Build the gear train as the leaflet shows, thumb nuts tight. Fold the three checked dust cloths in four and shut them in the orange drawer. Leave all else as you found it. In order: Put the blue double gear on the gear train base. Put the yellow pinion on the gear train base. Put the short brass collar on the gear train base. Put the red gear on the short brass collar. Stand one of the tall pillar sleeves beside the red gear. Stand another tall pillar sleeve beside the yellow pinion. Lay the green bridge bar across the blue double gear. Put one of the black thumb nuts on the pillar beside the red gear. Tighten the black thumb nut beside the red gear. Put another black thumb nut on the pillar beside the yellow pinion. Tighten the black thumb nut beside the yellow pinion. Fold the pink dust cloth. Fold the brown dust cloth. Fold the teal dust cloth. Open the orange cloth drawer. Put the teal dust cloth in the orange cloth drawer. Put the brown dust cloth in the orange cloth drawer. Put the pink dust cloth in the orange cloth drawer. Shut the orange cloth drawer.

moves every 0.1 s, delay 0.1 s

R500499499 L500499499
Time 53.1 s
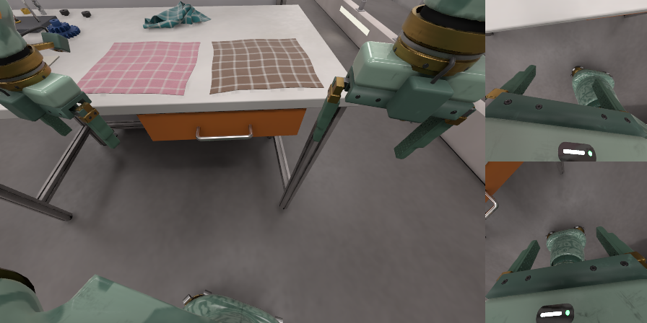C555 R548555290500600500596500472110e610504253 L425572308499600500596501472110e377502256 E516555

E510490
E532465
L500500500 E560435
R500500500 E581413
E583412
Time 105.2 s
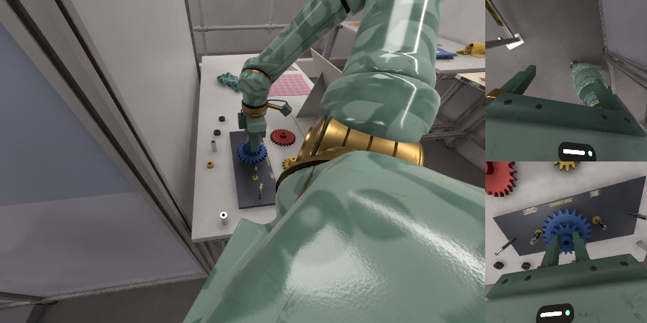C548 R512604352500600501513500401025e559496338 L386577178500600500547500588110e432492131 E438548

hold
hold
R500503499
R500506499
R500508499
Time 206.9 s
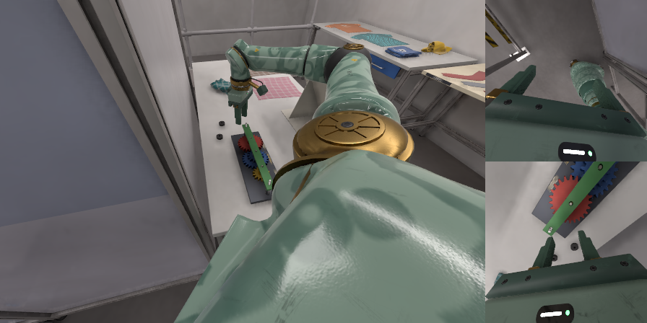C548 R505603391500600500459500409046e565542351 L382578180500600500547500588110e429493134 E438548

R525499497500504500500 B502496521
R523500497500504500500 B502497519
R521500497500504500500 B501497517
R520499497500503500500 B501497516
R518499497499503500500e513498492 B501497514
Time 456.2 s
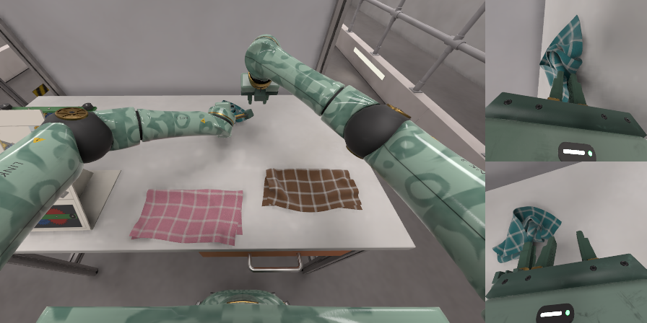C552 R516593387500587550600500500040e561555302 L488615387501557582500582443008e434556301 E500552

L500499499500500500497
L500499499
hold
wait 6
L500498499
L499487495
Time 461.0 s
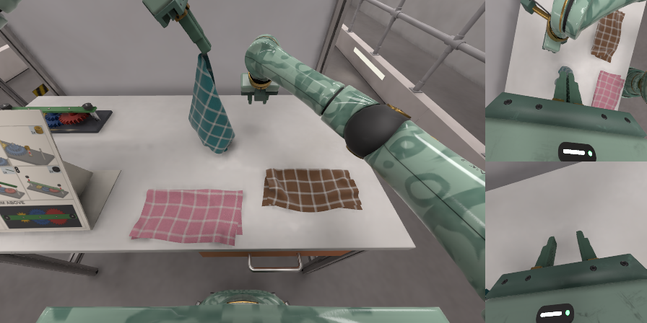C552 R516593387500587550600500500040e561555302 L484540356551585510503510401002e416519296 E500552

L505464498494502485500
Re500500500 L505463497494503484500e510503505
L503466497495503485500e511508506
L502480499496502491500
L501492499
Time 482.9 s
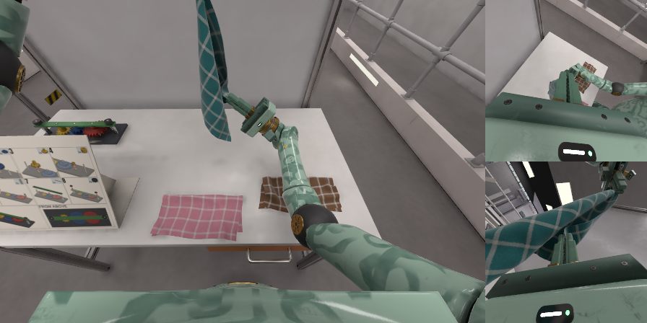C552 R495571361419447523556418510002e543598276 L486517361567570525534500406002e421526301 E500552

R508498500483493497500e518510495 L497509499500502499500
R508498500483493496500 L497508499500502499500
R507499500483494496500 L497508499500503499500
R507499500483494496500 L498507499
R507499500483493497500 L498508499500502499500
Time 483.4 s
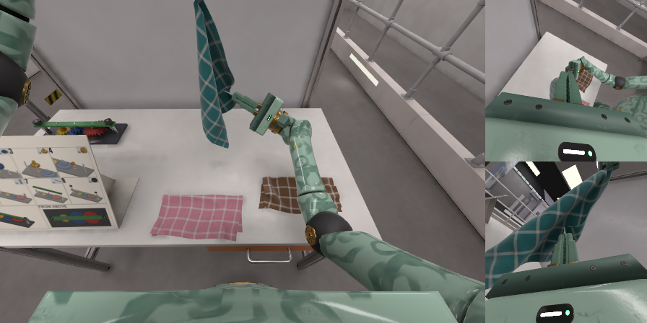C552 R498570361412460527548423542002e552602274 L484521361570568522531500405002e419531301 E500552

R508498500483493497500 L498509499501502499500
R507498500483494496500 L497509499501503499500
R507498499483494496500 L497508499500503499500
R507498498483493496500 L497508499500502499500
R508498499483493496500 L498508499500502499500
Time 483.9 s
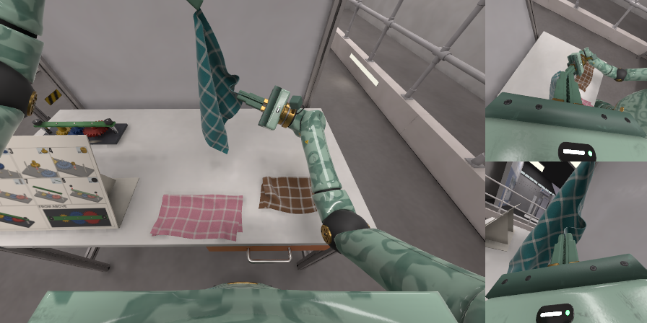C552 R502570361407474526537437569002e562601276 L483526361572567519526500404002e417535301 E500552

R508498499483493496500 L498508499500503499500
R508499499483493497500 L498508499
R508498499483494497500 L497508499501502499500
R508498498483494496500 L497508499501503499500
R508497498483493496500 L497508499500503499500
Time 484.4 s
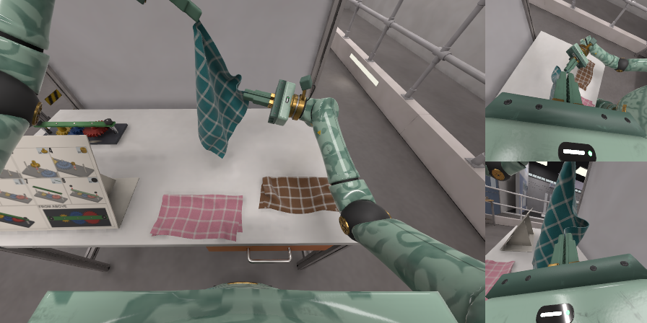C552 R506569361403488521524460588002e572597281 L482530360574566517522500402002e416539301 E500552

R508498498482493496500e513487510 L498509499500502499500
R508498498483493496500 L498509499500502499500
R507498498483493496500 L497508499500502499500
R509497498484494496500 L497509499500503499500
R514495499488496491500 L496515499501504499500
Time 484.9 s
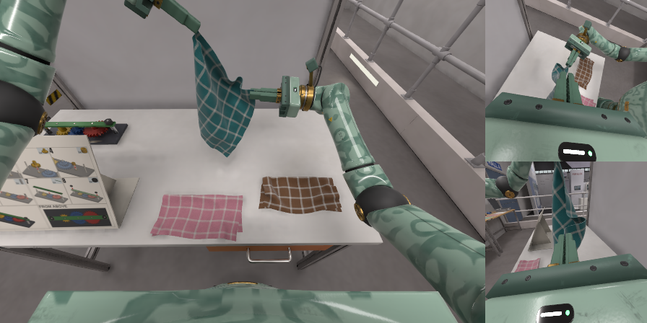C552 R510568360401499510510488599002e579590286 L480536360576564513518500402002e415543300 E500552

R521493499494498486500 L495522498501504498500
R524492499497498484500 L494525498500504497500
R524493499497498483500 L493525498500505498500
R524493499497498483500 L493525498500505498500
R524492499497498483500 L493526498500505498500
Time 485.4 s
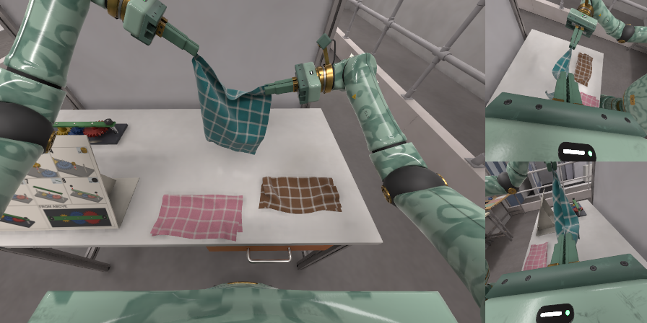C552 R521565360404527506505495600002e591578291 L477548359579561507510500400002e412553298 E500552

R524492499497498484500 L493526498500505497500
R525492499497498483500 L493526498500505498500
R525492499497498483500 L494525498500505498500
R524492499497498484500 L494523499501504498500
R515494499498499490500 L496515499
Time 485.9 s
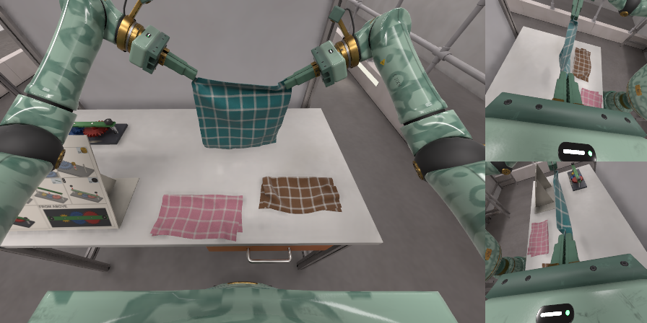C552 R534561359416554501501499600002e597562295 L474562359582558501501500400002e411561296 E500552

L498505499500501500500
hold
R501500500
hold
hold
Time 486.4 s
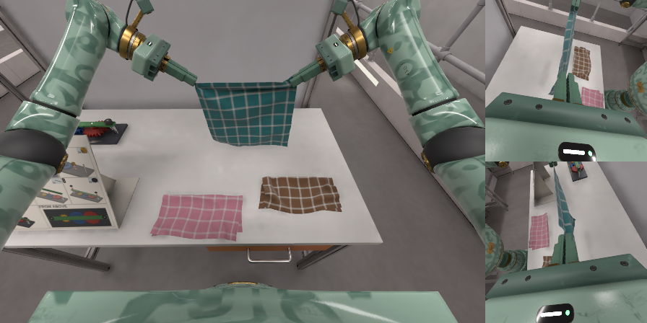C552 R535561359418557500500500600002e598561296 L473563359582557500500500400002e411562295 E500552

hold
hold
hold
hold
hold
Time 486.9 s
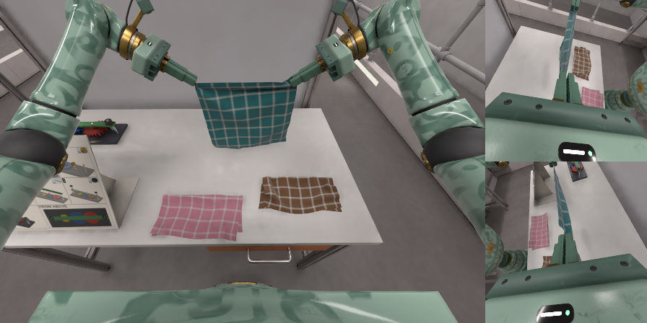C552 R535561359418557500500500600002e598561296 L473563359582557500500500400002e411562295 E500552

hold
hold
hold
hold
hold
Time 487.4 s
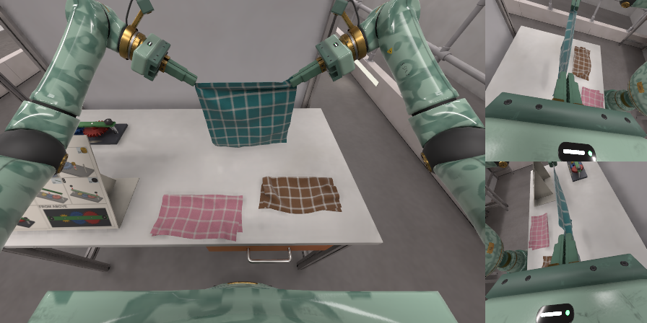C552 R535561359418557500500500600002e598561296 L473563359582557500500500400002e411562295 E500552

hold
hold
hold
hold
hold
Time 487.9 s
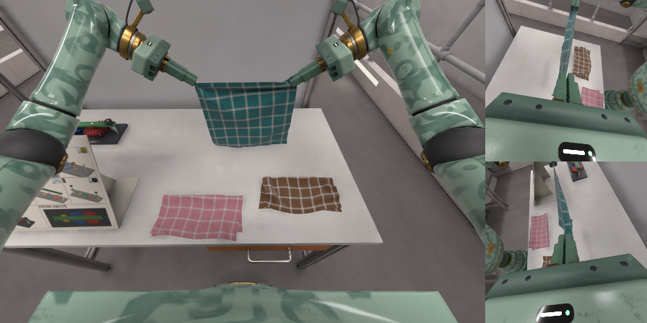C552 R535561359418557500500500600002e598561296 L473563359582557500500500400002e411562295 E500552

hold
hold
hold
hold
hold
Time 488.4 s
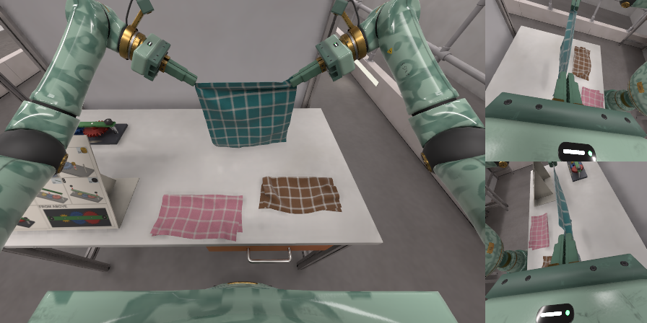C552 R535561359418557500500500600002e598561296 L473563359582557500500500400002e411562295 E500552

hold
hold
hold
hold
hold
B501492500
